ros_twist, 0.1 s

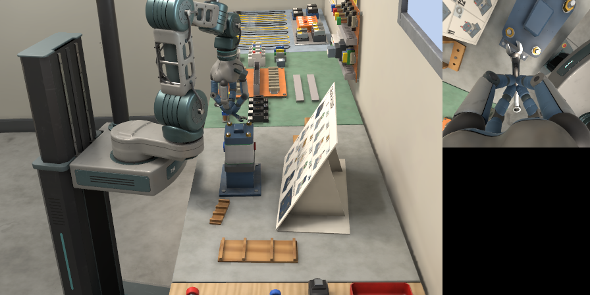R 286 220 997, 0 0 -100, -100 1 0, 9, tips 0 -15 158, 12 0 159, 0 13 158, -13 0 158. Base. Camera 767 -1436 1713, -27 86 -44, 96 27 -5

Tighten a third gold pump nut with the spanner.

twist: {linear: {x: 0.034, y: 0.015, z: 0.003}, angular: {x: 0.04, y: -0.01, z: -0.37}}
gripper: {position: 0.000}
thumb: {thumb_x: 0.000, thumb_y: 0.000, thumb_z: 0.000}
index: {index_x: 0.000, index_y: 0.000, index_z: 0.000}
middle: {middle_x: 0.000, middle_y: 0.000, middle_z: 0.000}
ring: {ring_x: 0.000, ring_y: 0.000, ring_z: 0.000}
cmd_vel: {linear: {x: 0.000, y: 0.000}, angular: {z: 0.00}}
